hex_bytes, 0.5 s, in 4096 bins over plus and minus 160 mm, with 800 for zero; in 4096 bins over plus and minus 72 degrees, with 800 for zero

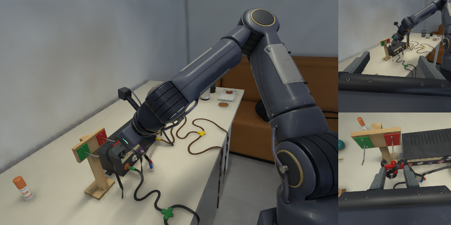R -160 328 419, -63 71 32, 46 1 89, 39. L 12 177 -64, -30 7 95, 94 22 28, 110. Camera 1315, -4 49 87, 100 8 0

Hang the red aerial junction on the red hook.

8187FF82D800800800BBC800800800800800800000
